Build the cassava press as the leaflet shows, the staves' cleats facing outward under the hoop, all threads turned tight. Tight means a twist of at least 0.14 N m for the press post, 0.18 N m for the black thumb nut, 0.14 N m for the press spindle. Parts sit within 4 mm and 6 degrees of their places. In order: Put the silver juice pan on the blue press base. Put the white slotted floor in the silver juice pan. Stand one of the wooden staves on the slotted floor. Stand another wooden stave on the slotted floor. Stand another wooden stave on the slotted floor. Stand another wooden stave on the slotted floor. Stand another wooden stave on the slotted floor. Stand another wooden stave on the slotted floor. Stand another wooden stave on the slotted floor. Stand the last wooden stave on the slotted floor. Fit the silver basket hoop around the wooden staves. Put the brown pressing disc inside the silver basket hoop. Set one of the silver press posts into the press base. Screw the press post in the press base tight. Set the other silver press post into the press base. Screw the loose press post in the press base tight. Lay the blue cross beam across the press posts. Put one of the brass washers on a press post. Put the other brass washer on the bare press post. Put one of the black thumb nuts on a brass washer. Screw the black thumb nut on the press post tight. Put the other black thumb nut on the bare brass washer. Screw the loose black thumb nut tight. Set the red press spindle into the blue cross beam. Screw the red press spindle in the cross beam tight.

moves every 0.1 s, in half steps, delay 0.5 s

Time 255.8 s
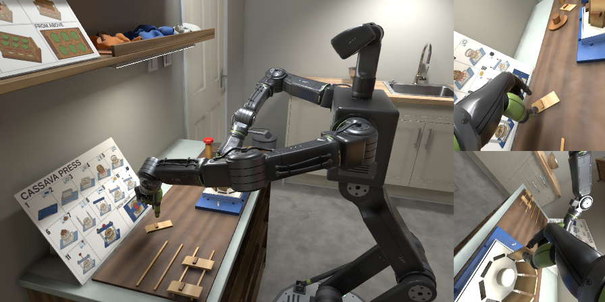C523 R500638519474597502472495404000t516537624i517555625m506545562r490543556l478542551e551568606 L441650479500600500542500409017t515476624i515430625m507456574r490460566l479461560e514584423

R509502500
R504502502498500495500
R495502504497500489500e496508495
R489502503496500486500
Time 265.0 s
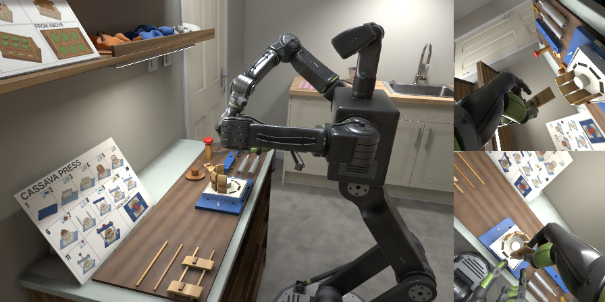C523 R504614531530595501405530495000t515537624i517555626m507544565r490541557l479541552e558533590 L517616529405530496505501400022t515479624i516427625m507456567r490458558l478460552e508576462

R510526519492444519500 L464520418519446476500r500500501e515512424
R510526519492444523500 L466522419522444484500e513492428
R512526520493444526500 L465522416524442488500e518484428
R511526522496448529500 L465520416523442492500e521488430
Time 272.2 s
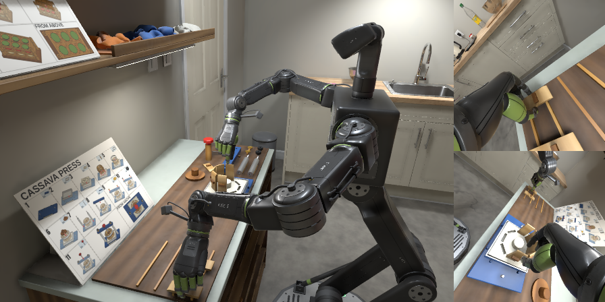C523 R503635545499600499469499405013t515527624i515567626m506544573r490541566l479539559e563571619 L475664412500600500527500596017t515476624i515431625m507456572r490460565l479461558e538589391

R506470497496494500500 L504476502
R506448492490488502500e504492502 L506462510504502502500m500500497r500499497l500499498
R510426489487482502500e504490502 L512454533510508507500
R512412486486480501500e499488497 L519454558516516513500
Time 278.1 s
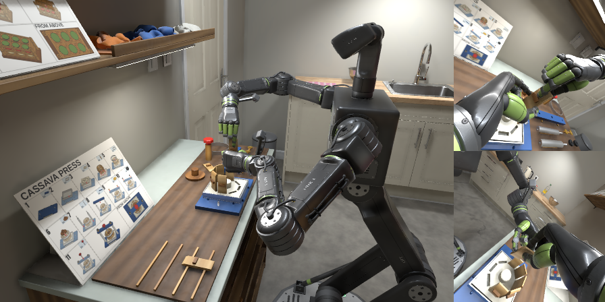C523 R506613533501596474501474404000t515537624i517556625m506544573r490540564l479539558e560574616 L505620529500525597600500500017t516476624i515432625m507455563r490457556l478458551e533615408

L502492474
R503500499499498502500m500500497r500501497l500500498 L500486448497502501500i500497500m500501504r500502502l500501501
R507516490503488508500e489502490 L495492427481508506500i500498500m500502507r500501504l501502505
R510534481510474516500m500500497l500501499e482504482 L488500419464512513500t499501500m500502507l500501504
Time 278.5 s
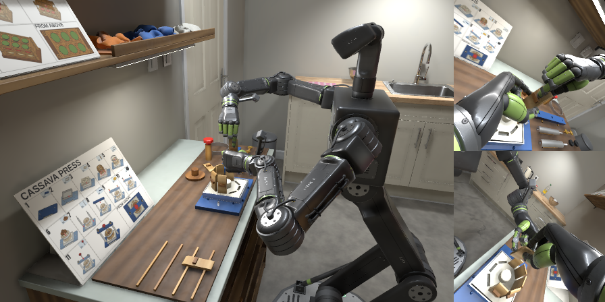C523 R506613533501596474501474404000t515537624i517555625m506544569r490540561l479540554e560574616 L505620529500526597600501500020t516478624i515430625m507455563r490457556l478458551e533615408

R515552472515460524500 L483510421450516517500i500499500m500500506r500501506l501502504
R517566468517452527500t502510497m500501498r500501499l500501499 L482516427444520520500m500499505r500501505l500501504
R517570468517452527500 L478518430441522521500r500501505l501501504
R515568472514456525500e470516466 L480522431441522521500r500500502
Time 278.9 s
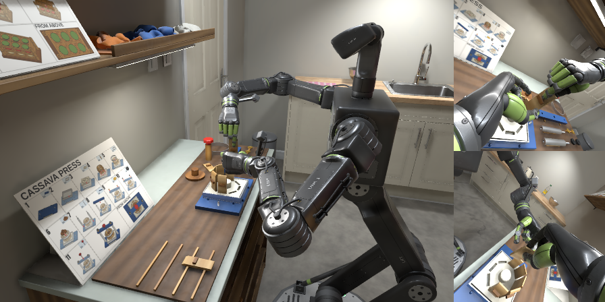C523 R506614533501596473503473404000t515537624i517555625m506544566r490541558l479540552e560575616 L505619522501528596600501498024t516481624i515427625m507456565r490459557l478459551e536611402

R514554482510472516500r499501499l500501500 L484524433441524521500r500500502
R507536495505488507500 L484524433441528521500r500500501l500500501
R504522500 L484526433446538521500
R502510501 L484526433454546519500
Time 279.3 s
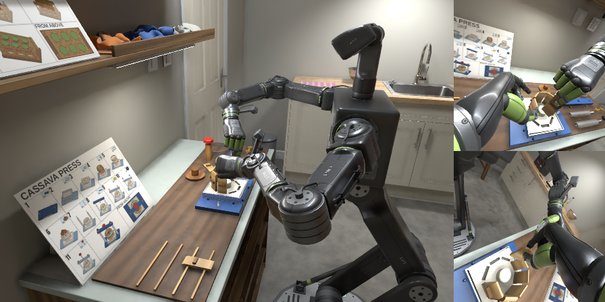C523 R509626527490598482535487407000t515537624i517555625m506545563r490541557l478541551e554577611 L501623505506561579598512484025t515481624i515425625m507456573r490460564l478461557e541591390

R502504501 L484526433459550517500
L484526433463550514500
R504500502 L484526433465554515500
L484528431467556519500
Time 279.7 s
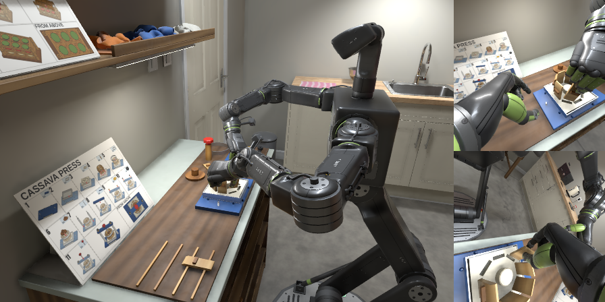C523 R510637523483598486552497415000t516537624i517555625m506545563r490542556l478542551e550580606 L497630488506589546590515460026t515481624i515425625m507456574r490460566l479461559e545582386

L485528429474558523500
L486528427480560526500
R502498501 L485528425488560527500
L486530423494560529500
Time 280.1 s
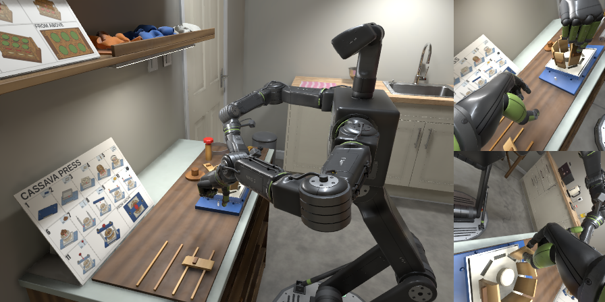C523 R510638523483598486552496415000t516537624i517555625m506545563r490542556l478542551e550582606 L492636472505599516568508428026t515481624i515425625m507456574r490460566l478461560e548580384

L486530423496560529500
L485528426498560530500
L487520443499548524500
L493514462498534517500
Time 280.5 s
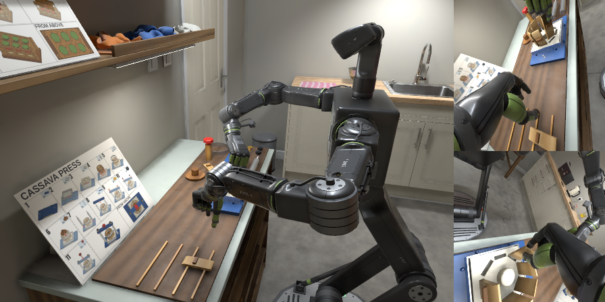C523 R510638523483598486552496415000t516537624i517555625m506545563r490542556l478542551e550582606 L488643456491600499531502405026t515481624i515425625m507456574r490460566l478461560e551580382

L498508478497520510500
L499502488497512505500
L500500496
L501500498499502502500
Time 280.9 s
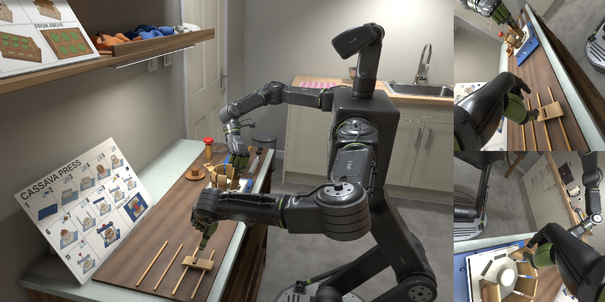C523 R510638523483598486552496415000t516537624i517555625m506545563r490542556l478542551e550582606 L484649439471596505489502401026t515481624i515425625m507456574r490460566l479461560e555581381

L503498499
hold
hold
hold
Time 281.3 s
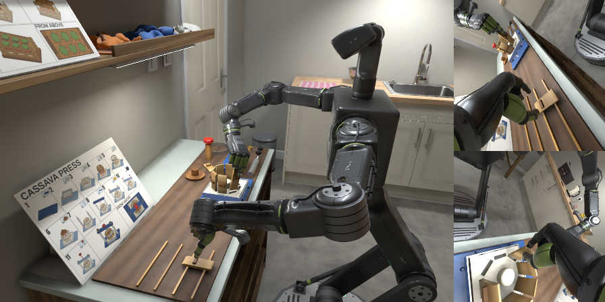C523 R510638523483598486552496415000t516537624i517555625m506545563r490542556l478542551e550582606 L482651435466594509475500403026t515481624i515425625m507456574r490460566l479461560e555582381

hold
hold
L501496503
hold
hold
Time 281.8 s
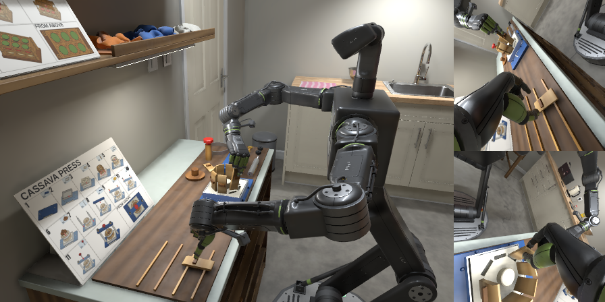C523 R510638523483598486552496415000t516537624i517555625m506545563r490542556l478542551e550582606 L482651435466594509474500403026t515481624i515425625m507456574r490460566l479461560e555582381

hold
R504498502497502501500
R501502503496508503500t503510497r500501500
R500504504496510503500
R501506503
R501506503
R502508501
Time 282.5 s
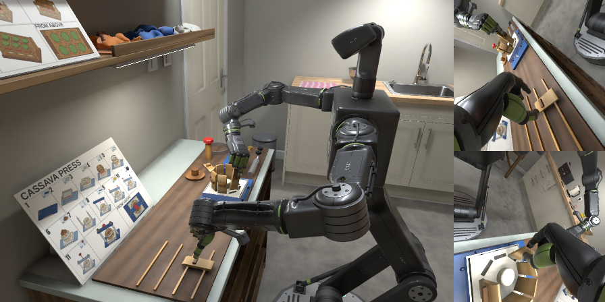C523 R510638523483597485551496414000t516537624i517555625m506545563r490542556l478542551e551582606 L482651435466594509474500403026t515481624i515425625m507456574r490460566l479461560e555582381

R504508502
R505506503
R508504506
R503502504502500496500
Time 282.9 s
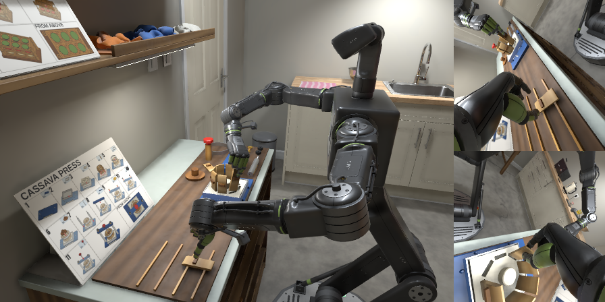C523 R510640524482597485548495412000t517537624i517555625m506545563r490543556l478542551e552583608 L482651435466594509474499403026t515481624i515425625m507456574r490460566l479461560e555582381

R496502498505500491500
R492500494507500488500
R490502493507500486500 L502498501
R491502495509500487500
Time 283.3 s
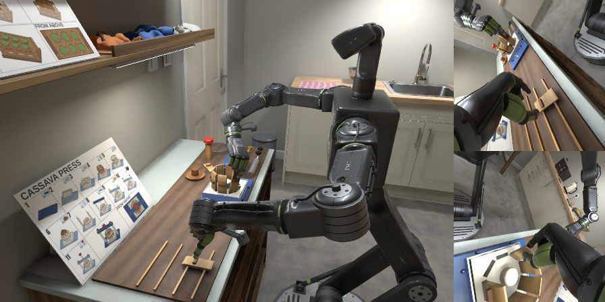C523 R510641524482597485548495412000t517537624i517555625m506545563r490543556l478542551e552584608 L482651435466594509474500403026t515481624i515425625m507456574r490460566l479461560e555582381

R493502496508500489500
R493502496507500488500e479492466
R491504495507500488500e479496466 Le497496501
R493506496505500491500
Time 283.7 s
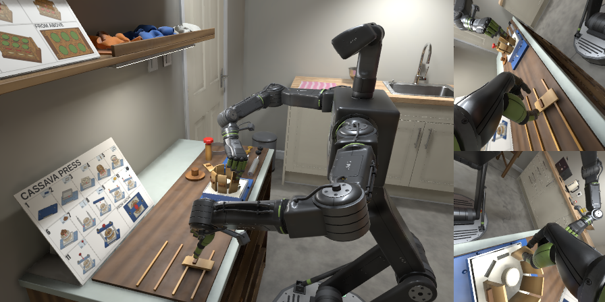C523 R509642523488599488547495412000t517537624i517555625m506545563r490543556l478542551e550584605 L482651435466594509474499403026t515481624i515425625m507456574r490460566l479461560e555582381

R497508501500500496500
R502508505496500498500
R503502504
hold
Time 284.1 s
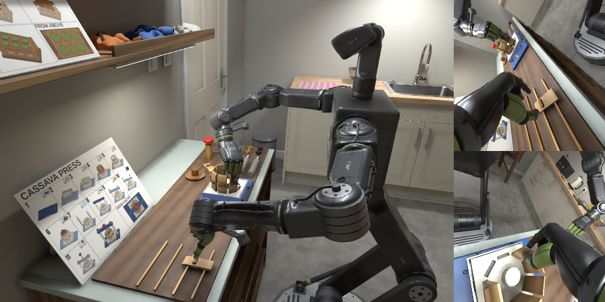C523 R507644522498600494547495412000t517537624i517555625m506545563r490543556l478542551e546583598 L482651435466594509474499403026t515481624i515425625m507456574r490460566l479461560e555582381

hold
Rt501508498i501491497 L504518502
Rt500503499i500497499 L504538502
Rt500499500i500501500 L504546502501502498500
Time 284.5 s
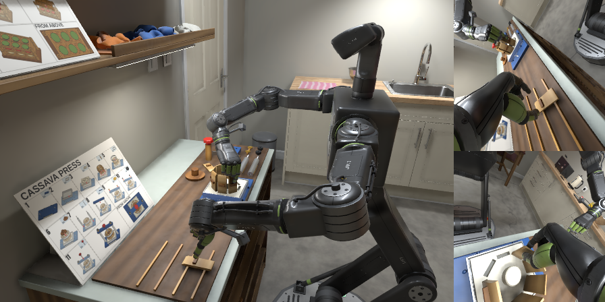C523 R506645522502600494547493412000t516537624i517555625m506545563r490543556l478542551e544585596 L482651435466594509474499403026t515481624i515425625m507456574r490460566l479461560e555581381

Rt500497500i500503500 L502540501
Rt501495500i500505500 L502532501
R502496501t500499500i500502500m500500502r500499502l500499501 L504524502t500495500i500505500
R504478502t500494500i499507500m500501503r500500503l500500502 L504514502
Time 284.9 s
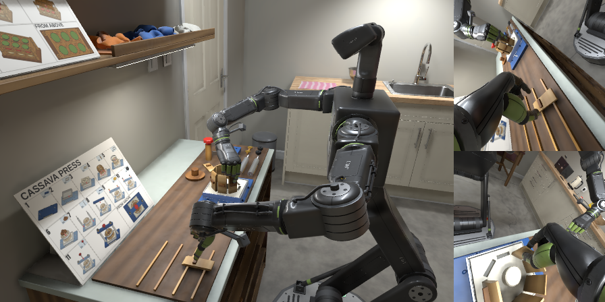C523 R506645522502600494547494412000t516537624i517556625m506545563r490543556l478542551e544585595 L483654435466594509474499403026t515481624i515425625m507456574r490460566l479461560e554582381

R504458502t499495500m500499506r500498505l501498505 L502506501i500505500
R504450500t499495500i499505500m500499504r500499504l500499504 Lt500496500i500505500
R504454500m500497505r500500504l501498505 Lt500496500i500505500
R502472501i499501500m500499505r500500503 Lt500499500i500503500
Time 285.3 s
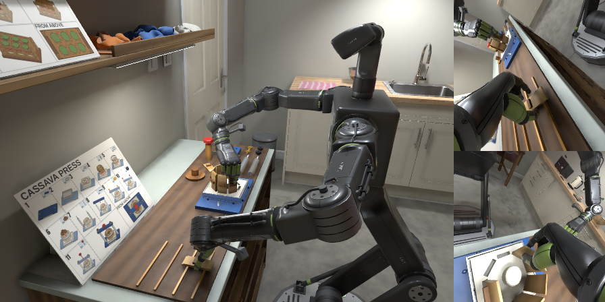C523 R506645522502600494547494412004t517533624i517559625m506545563r490543556l478542551e544585595 L482663435467594509474500404025t515481624i515425625m507456574r490460566l479461560e551584382

Rm500500505l501499503e497488496 Lt500495499i501507498m500500499r500500498l500500499
Rm500500502r500500502 Lt501490498i502511497m500500497r500500497l501500497
Rm500500502r500500501 Lt501489497
Rr500499501 L504496502t501487497i501511497m500500497r500500497l501499497
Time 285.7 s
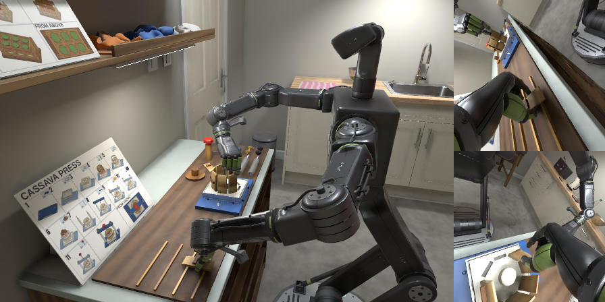C523 R506637522502600494547494412011t516528624i516565625m506544568r490541561l478540556e544582596 L482664435467594509474500404018t515477624i515430626m507456574r490460566l479461560e551584383

Rr500499501 Lm500500497r500500497l501499497
R504496502500502500500 L504494502m500500497
R501488503504514497500 L502480501m500500497r500500497l500500498
R495478504509530496500 L503462508496500500500
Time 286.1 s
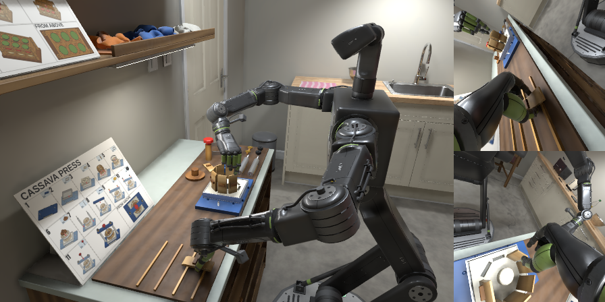C523 R506635522502600494547494412012t516528624i515566625m507543573r490542564l479539559e544579596 L482665435467594509474500404017t515476624i515432625m507456572r490460564l479461558e551585383

R492468507513544493500 L509452534485502499500m500500497r500499497l500500498
R488462510515552490500 L519450562471506499500e480482508
R488460510515556488500 L524454587459508501500m500500497r500499498l500499498e455478521
R488460510516558490500 L526458602454506505500
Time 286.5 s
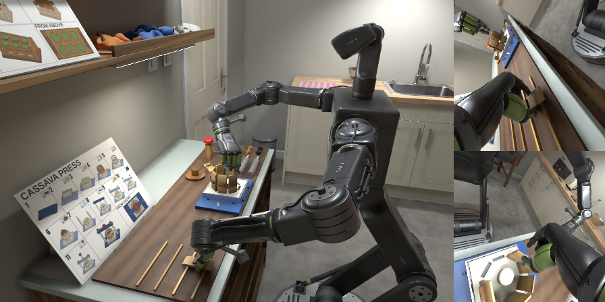C523 R506635522502600494545494411012t516528624i515566625m507543574r490541565l479539559e544579596 L483664435467594509474500404017t515476624i515432625m507456568r490460561l479460555e551584383

R488462510516558490500e509440496 L527460603459504513500
R489460508516556490500e510434489 L530462602468500522500m500499498r500499499l500499499
R490458506516556490500 L534464599477498535500
R489460508516558490500 L534464599489496546500
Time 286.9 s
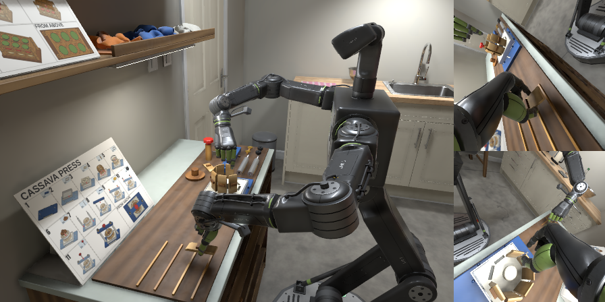C523 R504628524508600503513502401012t516528624i515566625m507543574r490541566l479539559e546573599 L485654443467594496471486405017t515476624i515432625m507456565r490459558l479460553e550582383

R489460508517558489500 L534464599496496550500r499499499
R486460509515558488500e508444468 L533464601501498550500
R485460510515558490500e510444464 L531464600511500549500
R487460511516558490500 L531462600521502545500
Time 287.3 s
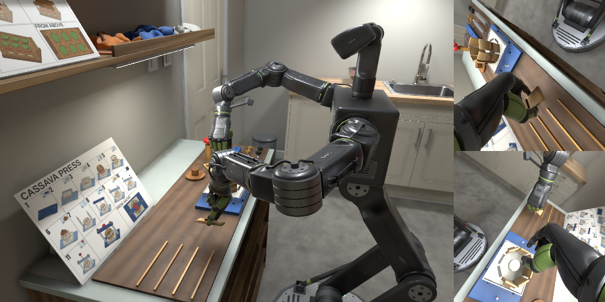C523 R501619526520597511467517407012t516528624i515566625m507543574r490541566l479539559e549556597 L491645467452583470474454415017t515476624i515432625m507455563r490458557l478459551e533577395

R490462511517558489500e505476478 L532462598528504542500e454526584
R488460510517558489500e499474463 L533464596533506540500e462532586
R488462510517556489500 L531466595537508537500e470540586
R490462511516554490500e499478459 L531464595537508537500
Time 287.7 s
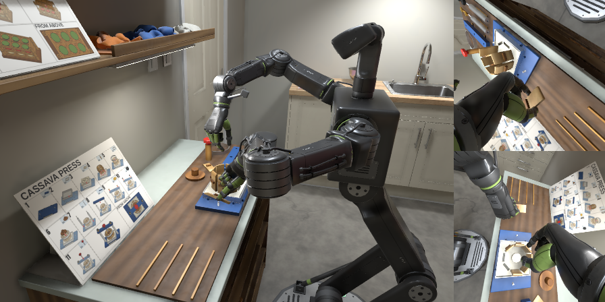C523 R498612527532594512437530428012t516528624i515566625m507543574r490541566l479539559e550547593 L496638485429563469491448415017t515476624i515432625m507455562r490457556l478458551e523576406

R497478510514548491500e494496477 L529464595537508537500
R504496509511538492500e494500486 L529466592535508537500
R513512505506520497500e497500494 L522474570526506527500
R515518501503506499500 L513484543516504517500
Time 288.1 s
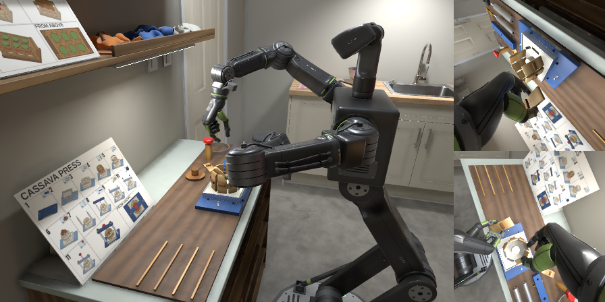C523 R495604530544590508417543465012t516528624i515566625m507543574r490541566l479539559e551539586 L502630507412545483501467406017t515476624i515432625m507455562r490457556l478458551e513582424

R513516500 L508490520508502511500
R510508498 L506494510503502506500
R505504498
R503502499 L501498503502502501500
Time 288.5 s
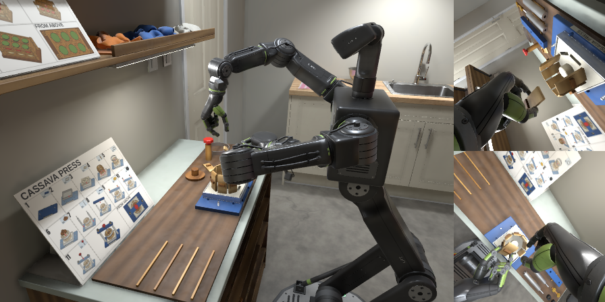C523 R495602531550586501414550498012t516528624i515566625m507543574r490541566l479539559e551536580 L508622528402522498501495400017t515476624i515432625m507455562r490457556l478458551e509593448

hold
R504498500
hold
hold
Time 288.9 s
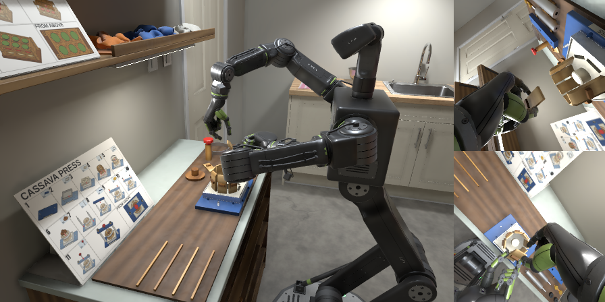C523 R497604531551586501414551499012t516528624i515566625m507543574r490541566l479539559e552536581 L509621532401517500500499400017t515476624i515432625m507455562r490457556l478458551e509594451

hold
hold
L503498499
hold
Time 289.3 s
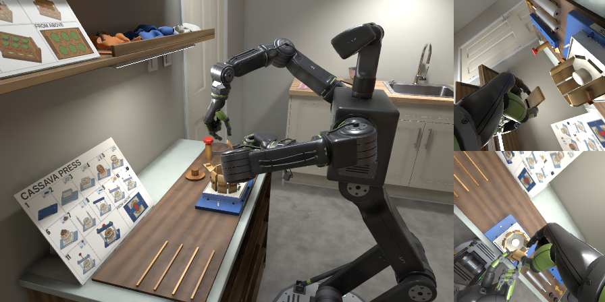C523 R497605531551586501414551498012t516528624i515566625m507543574r490541566l479539559e552536581 L509621532401517501499500400017t515476624i515432625m507455562r490457556l478458551e509594451

hold
R510516498501500498500t499502500i500498500
R517536498502500496500t500506499i501494499m500501498r500500499l500500499e490518506
R523544499t500502500i500499500m500501500r500500501l500500501e489526517 L503500499
R523536499t501505499i501495499m500500499r500500499l500500499e494520520
R518524500t500502501i500498501m500500501r500500501l500500501
R511510501 Lt499488498
Rt500502501i500497501
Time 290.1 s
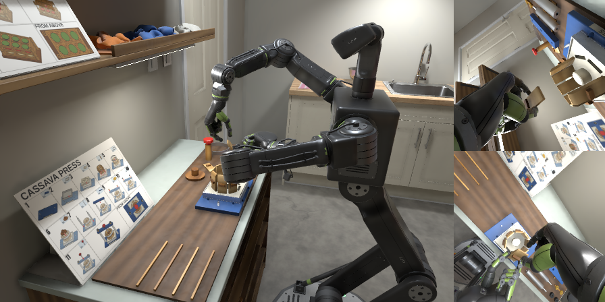C523 R498607531551586502414551499010t515529624i515565625m507543574r490541566l479539559e551537582 L509621532401517501499500400017t515476624i515432625m507455562r490457556l478458551e509594451

Rt499505500i500495500
Rt499506500i500494500
Rt500506500i501494500
Rt500502499i500497499 Lt502488497
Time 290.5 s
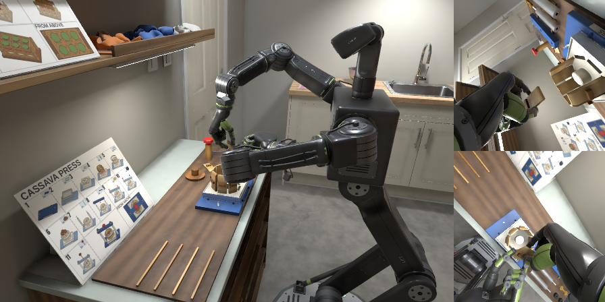C523 R502614531552585502415552499004t516533624i516561625m507544574r490541565l478539559e550540585 L509621532401517501499500400017t515476624i515432625m507455562r490457556l478458551e509594451

Rt501506497i501493497m500500499r500500499l501500499
Rt501511495i502489495m500500497r500500497l501500497
Rt501513495i502488495
Rt501512496i502489496m500500497r500500497l501500497 Lt501491498i502509498
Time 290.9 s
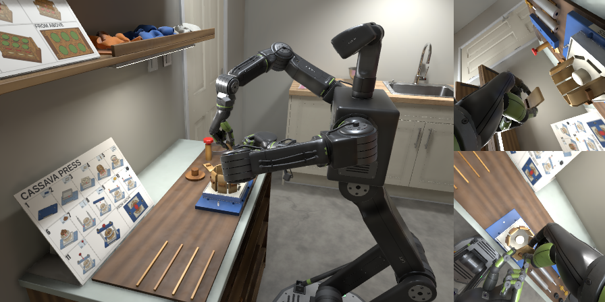C523 R502614531552585502415552499000t515537625i516557626m507544574r490541566l478539560e550540585 L509621532401517501499500400017t514476624i515432625m507455562r490457556l478458551e509594451

Rm500500497r500500497l501500497 Lt500497500i500503500
Rm500500497 Lt500501500i500499500
Rm500500497r500500497l500500498 Lt500503500i500497500
Rm500500497r500500497l500500498 L507496499t500504500i500496500
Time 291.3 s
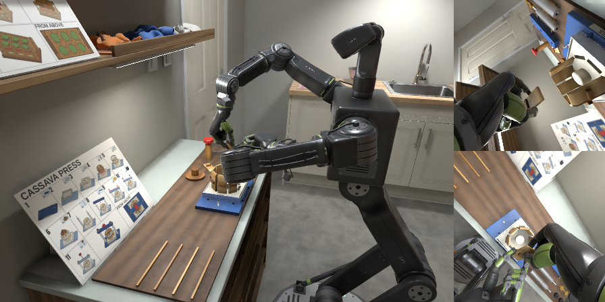C523 R502614531552585502415552499000t515537624i516555625m507544572r490541564l479539558e550540585 L509621532401517501499500400017t514476624i515432625m507455562r490457556l478458551e509594451

L530492500
Rm500500497r500501497l500501498 L549484497496496498500t501494500i500505500m499501512r500502510l501503509
L541466478486488493500t502493499i501505499l501502508
L520448458475482487500t501494500i500505500l501501507
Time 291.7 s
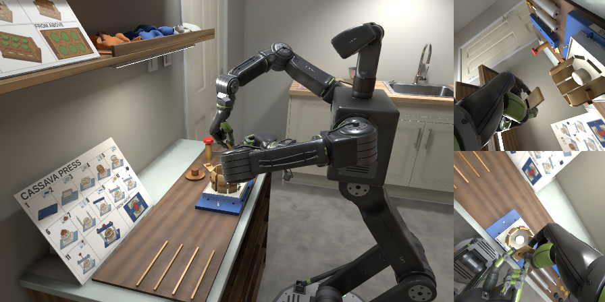C523 R502614531552585502415552499000t515537624i516556625m507544568r490540561l479539555e550540585 L509621532401517501499500400020t514478624i515430625m507455562r490457556l478458551e509594451

Rm500501498r500501499l500501499 L498442444468478483500t501497499i501503499m500500503l500500502e494456503
L482444439466476480500t501494499i501507499m500500499r500500499l500500499e492416494
Re500502500 L473448431466472475500t500499500i500501500m500500501r500501500l500500501e492388476
Rr499501499l500501499 L469454422462468469500t500497500i500504500m500500499r500500499l500500499e498396452
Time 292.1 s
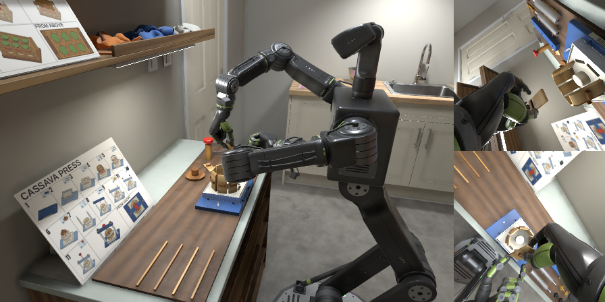C523 R502614531552585502415552499000t515537624i516555625m507544565r490541557l479540552e550540585 L516617530402519496503495400016t515475624i515431625m506457571r490460563l479461557e509596457

L466464414467466460500t499501500i499499500m500500501r500500501l500500501e509412428
R503498499 L466476410479464453500t499502501i499498501e519422404
L465484407497464451500i499497501e533434382
L468490411514464448500e544458365
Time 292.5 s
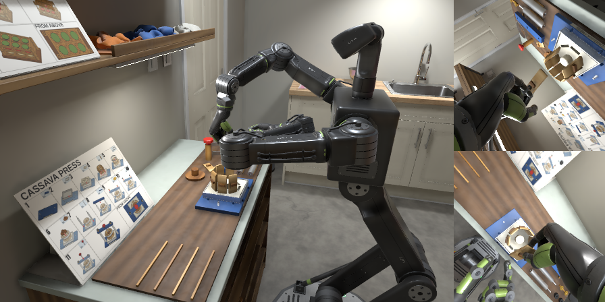C523 R502614531552585502415552499000t515537624i516555625m507545563r490542556l478541551e550540585 L514608518407528477515473405009t516471623i516436624m506457573r490459565l479461559e508586456

R508508502501498503500 L470492414526468450500e552496362
R519526508501492507500 L472492415534470452500
R529540513502484517500e507514538 L477494415542476459500
R535544516505474530500e514510546 L478494414551482468500
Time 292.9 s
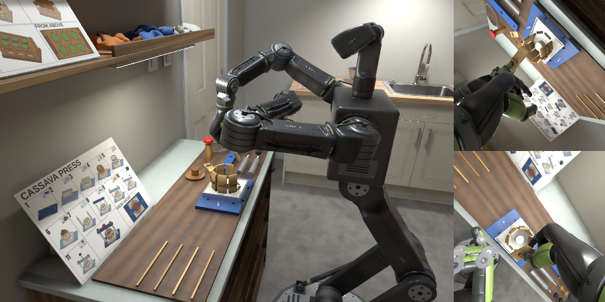C523 R502614531552585502415552499000t515537624i516556625m507545563r490542556l478542551e550540585 L506602496431550447525448418012t515472624i515434626m506457574r490460566l478461559e511562435

R534542513503466538500e522496539 L482500414557488478500
R531534510504464540500e525488529 L487510414560492484500
R529528509504464540500 L487520414561494487500
R527524509504464540500 L487532414563496483500
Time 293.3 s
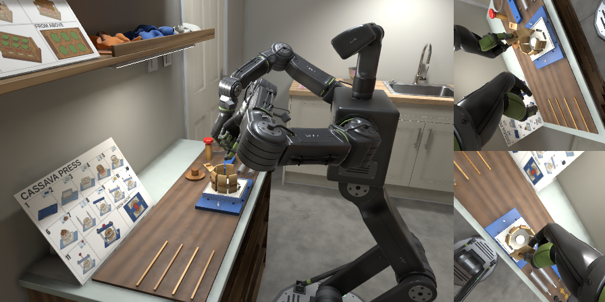C523 R505620532546588506412547494000t515538624i516556625m507545563r490542556l478542551e551541589 L500602478466581453527460412013t515473625i515433626m506457574r490460566l478461559e525566406

R522526509503464538500 L486534427556496484500
R518530509503468533500 L489526451538496488500
R513530509503476524500 L496518473522498493500
R507528504t503511497r500501500 L499510486512500495500
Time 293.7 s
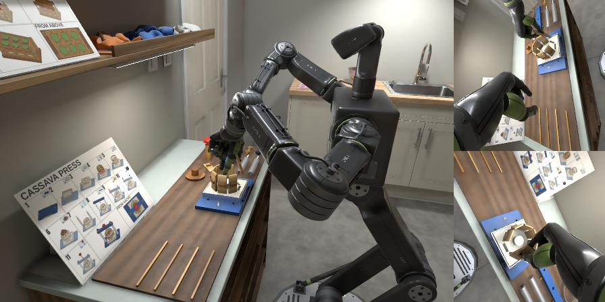C523 R510628535516597516406520471000t515538624i516555625m507545563r490542556l478542551e556540596 L497605461481598491530497405013t515473625i515433626m506457574r490460566l478461559e552577382

R502522501500498504500 L501504494
R500512500 L502502496503500499500
R502504501
R504502502 L504498500
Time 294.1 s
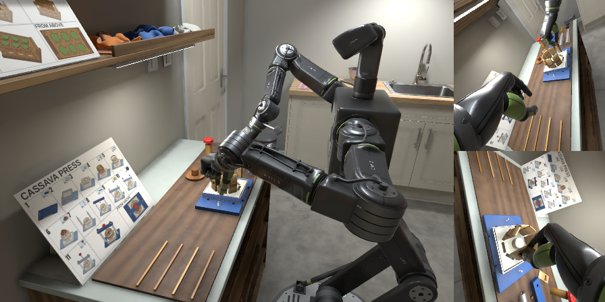C523 R513634536490598518413501452000t515538624i516555625m507545563r490542556l478542551e558543601 L495610450489597520533522408013t515473625i515433626m506457574r490460566l478461559e567578377

hold
hold
hold
hold
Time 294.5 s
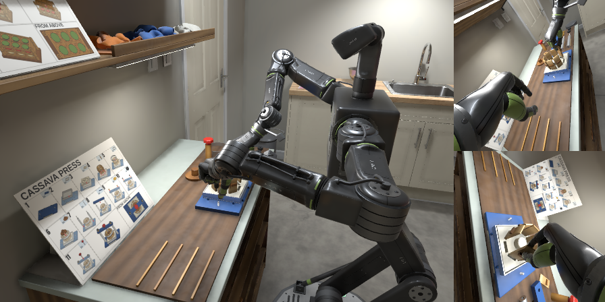C523 R513638536487597518414498449000t516538624i516556625m507545563r490543556l478542550e556549603 L495612448491597524534526409013t515473625i515433626m506457574r490460566l478461559e569578376

hold
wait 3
L503496504
hold
hold
